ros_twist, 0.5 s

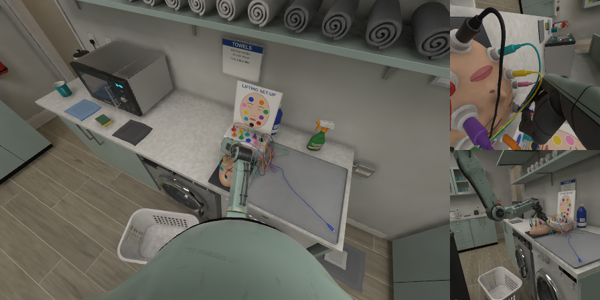R 732 19 105, 62 -36 -70, 40 91 -11, 0, tips 20 46 128, 25 69 132, 8 54 76, -13 52 67. Base. Camera 105 8 911, 60 7 -80, 11 -99 0

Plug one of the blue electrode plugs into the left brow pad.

twist: {linear: {x: -0.001, y: 0.000, z: 0.002}, angular: {x: 0.00, y: 0.00, z: 0.00}}
gripper: {position: 0.000}
thumb: {thumb_x: 0.000, thumb_y: 0.000, thumb_z: 0.000}
index: {index_x: 0.000, index_y: 0.000, index_z: 0.000}
middle: {middle_x: 0.000, middle_y: 0.000, middle_z: 0.000}
ring: {ring_x: 0.000, ring_y: 0.000, ring_z: 0.000}
cmd_vel: {linear: {x: 0.000, y: 0.000}, angular: {z: 0.000}}
